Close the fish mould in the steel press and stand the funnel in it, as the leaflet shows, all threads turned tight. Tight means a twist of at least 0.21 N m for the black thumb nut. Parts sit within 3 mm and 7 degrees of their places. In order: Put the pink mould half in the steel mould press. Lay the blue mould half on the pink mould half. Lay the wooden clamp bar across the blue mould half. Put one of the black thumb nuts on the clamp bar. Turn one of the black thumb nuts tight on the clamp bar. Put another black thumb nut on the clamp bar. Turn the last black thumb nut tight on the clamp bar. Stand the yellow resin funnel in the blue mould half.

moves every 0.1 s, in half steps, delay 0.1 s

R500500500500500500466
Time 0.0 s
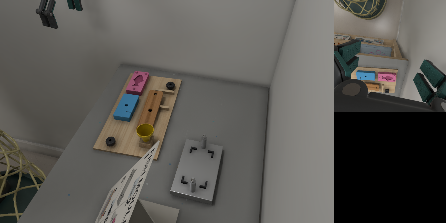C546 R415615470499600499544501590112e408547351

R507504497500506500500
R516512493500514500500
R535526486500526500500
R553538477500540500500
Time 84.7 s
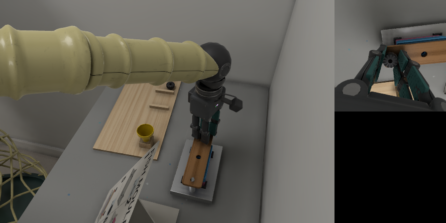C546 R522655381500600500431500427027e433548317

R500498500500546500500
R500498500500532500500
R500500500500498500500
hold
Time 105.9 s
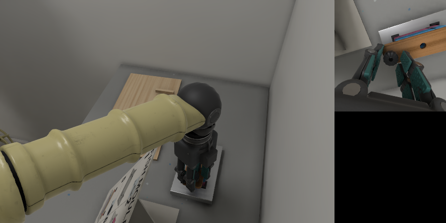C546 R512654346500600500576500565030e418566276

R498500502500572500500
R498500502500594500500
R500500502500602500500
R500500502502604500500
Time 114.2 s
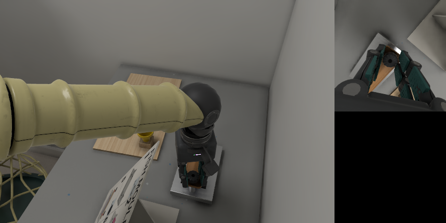C546 R512654346500600500401500487038e419545290

R500498500500398500500
R500498500498398500500
R500498500498398500500
R500500500500396500500
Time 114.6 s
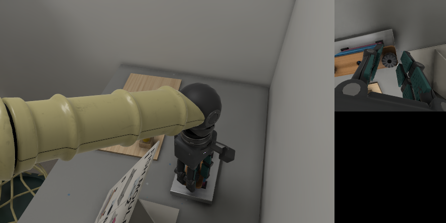C546 R512654346500600500435500424040e419551286

R500500500500396500500
R500500502500396500500
R500500502500398500500
R500500502500398500500
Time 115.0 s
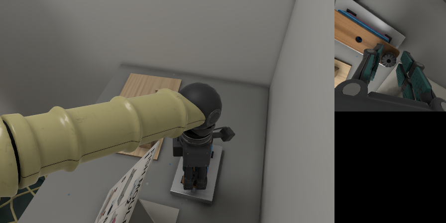C546 R512654346500600500508500400040e419556282

R500498500498396500500
R498500500498396500500
R500498500500396500500
R500498500500398500500
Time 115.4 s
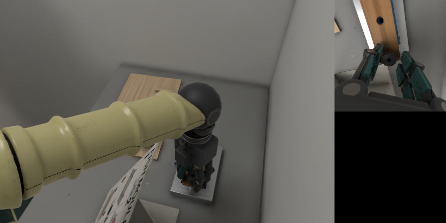C546 R512654346500600499576500435040e419561279

R500500500500398500500
R500500502500396500500
R500500502498396500500
R498500500498400500500
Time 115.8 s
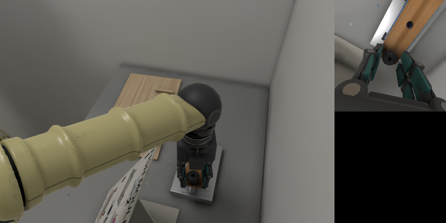C546 R512654346500600500600500508040e418565277

R500500500500416500500
R500498502500442500476
R500500502500488500500
R500500502500534500500
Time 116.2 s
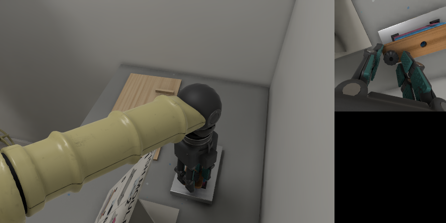C546 R512654345500600500577500564037e418567276

R498500502500570500500
R500500502500594500500
R500500502500602500500
R502500502500604500500
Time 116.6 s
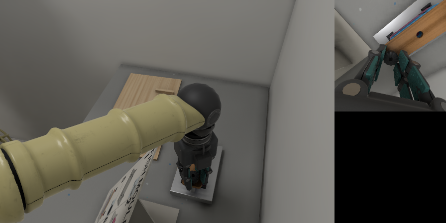C546 R512654345500600500597500524028e418565277

R502500502502604500500
R504500501502604500500
R504500501500604500500
R506500501500604498500
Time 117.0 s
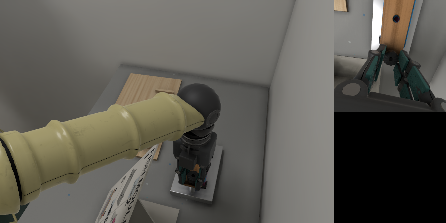C546 R511654346499600500586501449028e418561279

R506500501500604498500
R508500499500606498500
R508500499500606498500e500482510
R509500498498604498500e500482510
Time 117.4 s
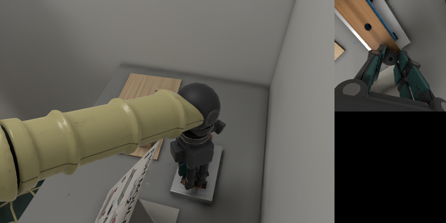C546 R511654346499600500525501403028e419557282

R509500498498604498500e499478514
R509500496498604498500e499474516
R507500495500604498500e501472518
R505500495498604498500
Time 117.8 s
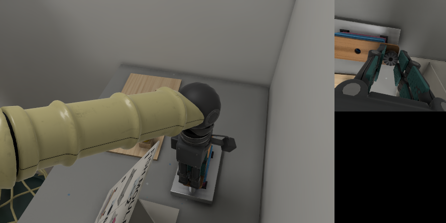C546 R511654347499600501449500414028e419553284

R505500495498604498500
R505500493498602500500
R503500492498586500500
R503500492498564500500
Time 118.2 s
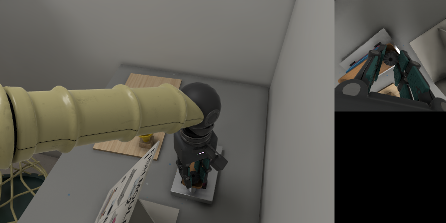C546 R512654347500600501404500474028e419546289

R501500492498534500500
R501500492498512500500
hold
hold
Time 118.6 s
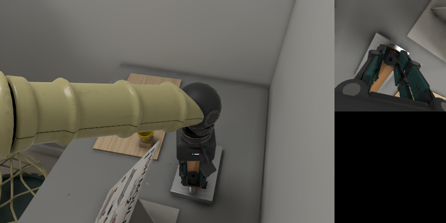C546 R512654347500600501400500504028e419544291

R500500500500500500500
hold
hold
hold
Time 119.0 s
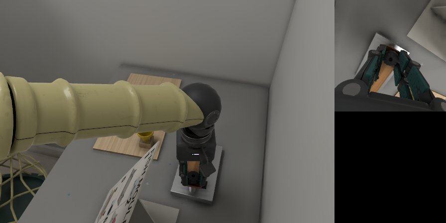C546 R512654347500600501400500504028e419544291

R500500500500500500500
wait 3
R500500500500496500512
R501500496498476500500
R499500494496454499500
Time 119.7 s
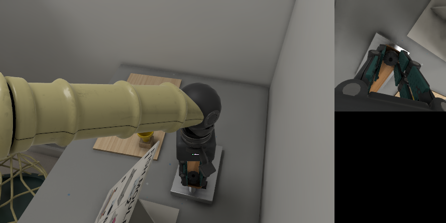C546 R512654347500600502400500503035e419544291

R499500496498428500500
R500498500498406500500
R500498500500398500500
R500500502500398500500
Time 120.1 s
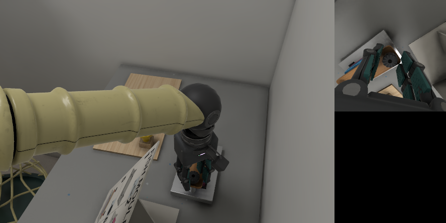C546 R512654346500600500411500454040e419548288

R500500500500398500500
R500500502498396500500
R500500502498396500500
R500500502500398500500
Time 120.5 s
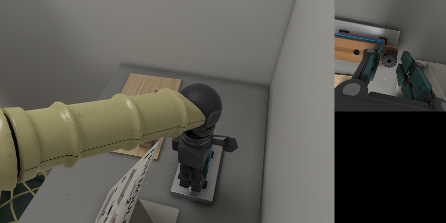C546 R512654346500600500470500405040e419554284

R500500500500398500500
R500500500500396500500
R500500502500396500500
R500500502498398500500
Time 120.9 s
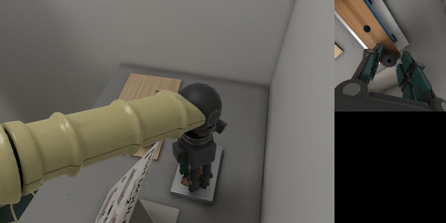C546 R512654346500600500546500411040e419559281

R500498500498398500500
R500500502500396500500
R500500502500396500500
R500498502500396500500
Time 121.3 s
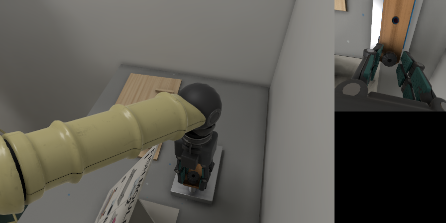C546 R512655346500600500595500469040e419563278

R500500502498398500500
R500500500498400500500
R500500502500416500500
R500500502500442500476
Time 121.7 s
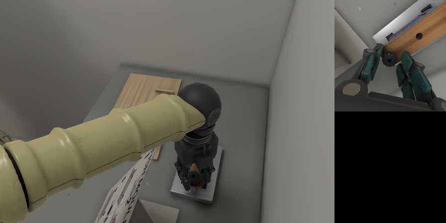C546 R513655346500600500590500544040e419567277

R500500500500488500500
R500498502500534500500
R500498502500570500500
R499498504500592500500
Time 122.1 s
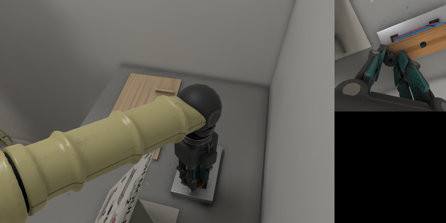C546 R512655346500600500583500555027e419567277

R501498504500604500500
R502498502500606500500
R502498502502606498500
R502498502502604498500e499488504
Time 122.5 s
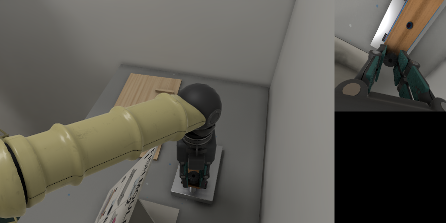C546 R512655346499600499599500486027e419564278

R504498503500604498500
R504498503500606500500
R504498503500606500500
R504498503500606498500
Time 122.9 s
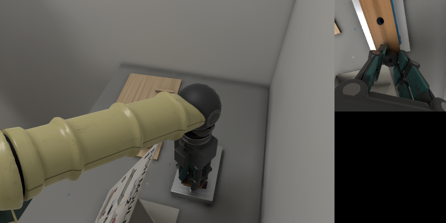C546 R512655346499600500560500420027e419560280

R504498503500606498500
R504498501500604498500
R504498501500604498500
R504498501500606498500
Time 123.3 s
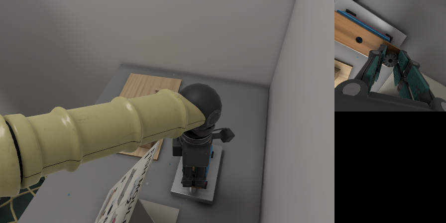C546 R512655346499600500486500401027e419555283

R504498501500606498500
R504498501500604498500
R504500501500606498500
R502500500500602498500
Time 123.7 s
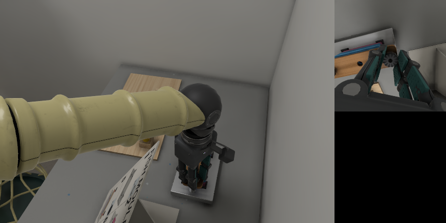C546 R512655346499600500421499439027e419550287

R502500500500586498500
R502500500500564498500
R502500500500536498500
hold
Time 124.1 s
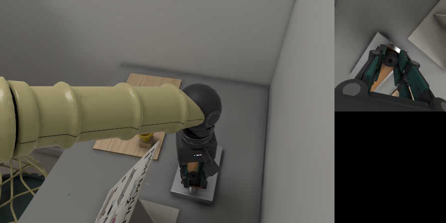C546 R512655346499600500400499498027e419545291

hold
R502498500500478498513
R502500500498454498500
R500500498498428500500
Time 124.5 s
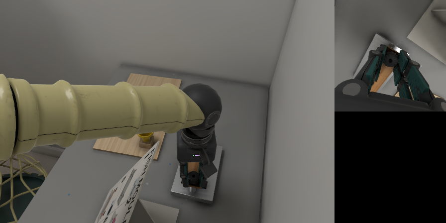C546 R512655346500600500400500497029e419545291

R500500500500406500500
R500500500500398500500
R500500500500398500500
R500498500500396500500
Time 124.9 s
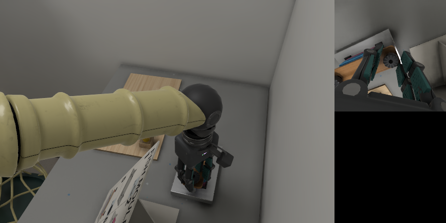C546 R513655346500600500422500437040e419550287

R500500500500396500500
R500500500498398498500
R500500500498398498500
R498500500500396500500
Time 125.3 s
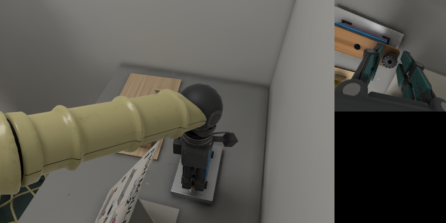C546 R513655346500600500489500401040e419556283

R498500500500396502500
R500500502500398500500
R502500502500398500500
R500500500498396500500
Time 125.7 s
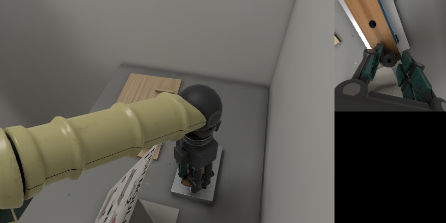C546 R513655346500600500562500422040e419561280

R500500500498396500500
R500500500500396500500
R500500500500398500500
R500500500500398500500
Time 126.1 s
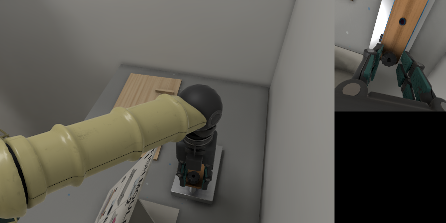C546 R513655346500600500599500488040e419565278

R498498500498400500500
R498500500498416500500
R500500502500438500500
R500500502500466500500
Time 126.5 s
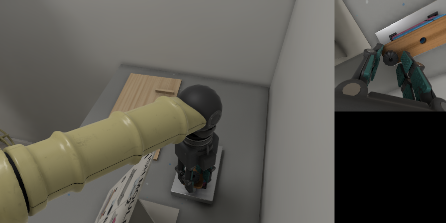C546 R513655345500600500582500557040e419568276

hold
hold
R500498502500500500500
hold
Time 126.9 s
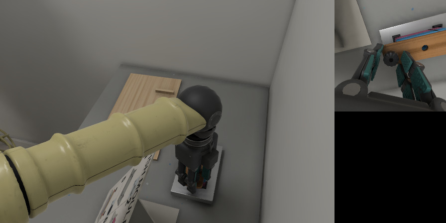C546 R513655345500600500573500568040e419568276

R500500500500512500476
R500500500500530500500
R500498502500554500500
R500498502500578500500
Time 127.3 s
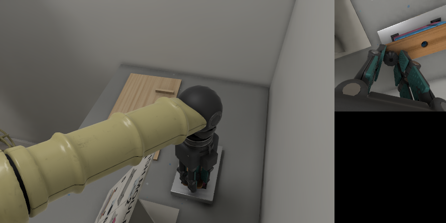C546 R513655345500600500583500556029e419568276

R500498502500592500500
R502498502500598500500
R502498502502598498500e499488504
R504498503502598498500
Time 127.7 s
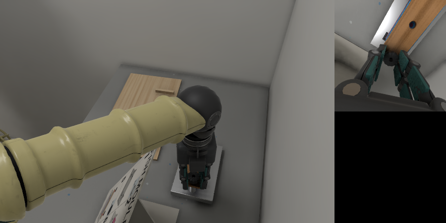C546 R512655345499600499600501491028e419565278

R506498503500598498500
R508498503500598498500
R508498501500598498500
R506498499500598498500
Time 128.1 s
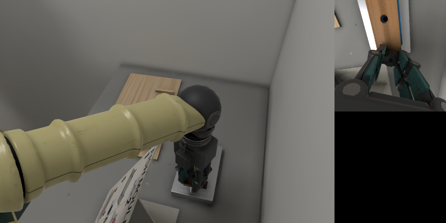C546 R512655346499600500568500427028e419562280

R506498499500590498500
R506498499500576498500
R506498499500568498500
R507498497500566498500
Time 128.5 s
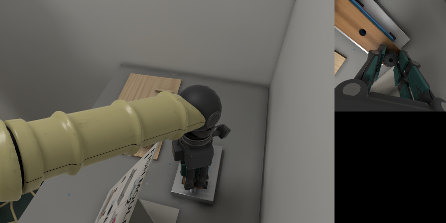C546 R512655346499600500513500401028e419558282

R507498495500566498500
R505498495498564498500
R501498496498564498500
R501498496498566500500
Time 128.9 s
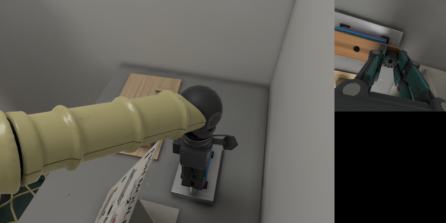C546 R512655346500600501466500406027e419555283

R501498496498556500500
R500500500500492500500
hold
hold
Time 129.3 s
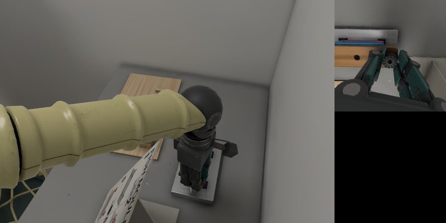C546 R513655346500600501451500413027e419553285

hold
hold
R498500500500504500500
R498500500500508500500
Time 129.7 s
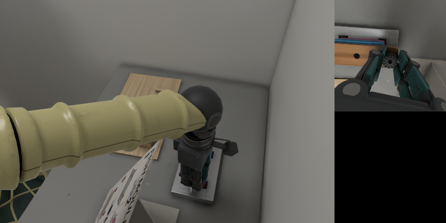C546 R513655346500600501452500412027e419553284

R498500500500508500500
hold
hold
R498500500500502500517
hold
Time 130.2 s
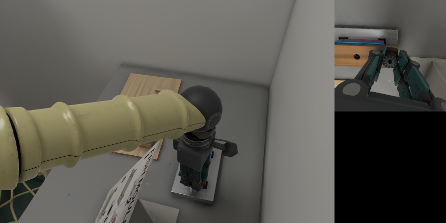C546 R513655346500600501449501414027e419553284

hold
hold
hold
hold
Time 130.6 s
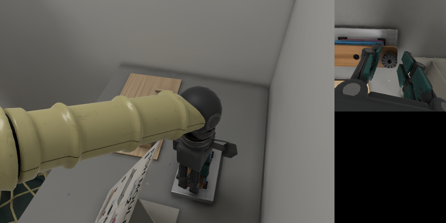C546 R512656346500600501448501414044e419553284

hold
R500498502
hold
R499498504
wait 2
R500500500
R500498500
R500484500
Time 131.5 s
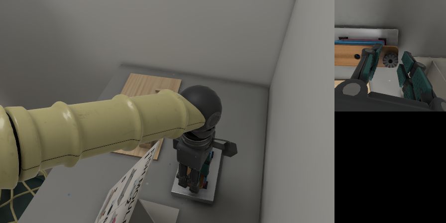C546 R512655346500600501448501414044e419553284

R499470504500500500526
R499458514
R497456528
R493464558500498500500
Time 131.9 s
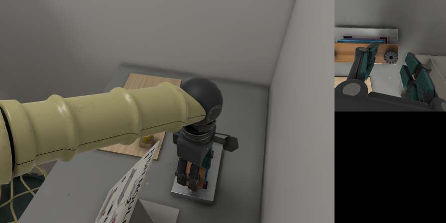C546 R513650347500600501448501414068e418551285

R486476587498494500500
R468488608498494500500
R451498613500494500500
R431500601500494500500
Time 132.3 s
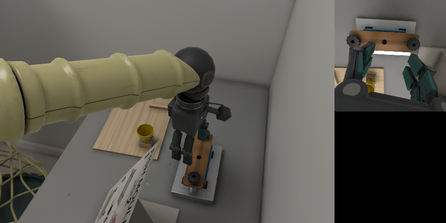C546 R509644364500600500451500413070e421546293

R419500585500494500500
R417502564500494500500
R420506546
R433512531502496502500
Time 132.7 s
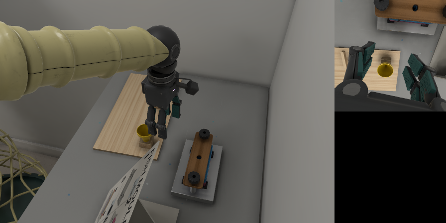C546 R493645383501600499455500411070e421539299

R450516519
R470518509
R485516503
hold
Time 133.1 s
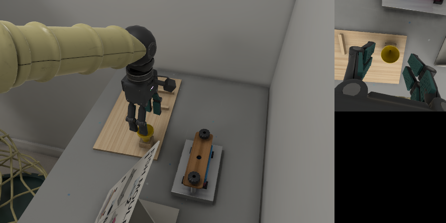C546 R482648387500600500456500410070e420537299

hold
hold
hold
R498514502
